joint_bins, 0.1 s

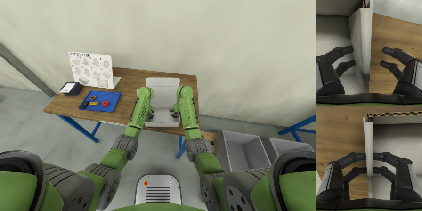R joints -5 5 43 62 125 141 42, 544 -152 34, 0 1 -100, 2 100 1, 5, tips 19 -9 129, 18 11 129, -18 11 129, -18 -9 130. L joints -15 12 34 60 119 139 48, 552 106 21, 1 14 -99, 2 99 14, 58, tips 18 34 134, 18 -40 135, -18 -40 135, -18 34 134. Torso joints 763. Base. Head 0 52. Camera 107 -1 723, 62 0 -79, 0 -100 0

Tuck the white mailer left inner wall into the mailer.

128 128 128 128 128 128 128 0 128 128 128 128 128 127 128 128 128 128 128 129 129 127 128 129 127 127 128 92 128 128 128 128 129 128 128 129 128 128 128 128 128 128 128 128 128 128
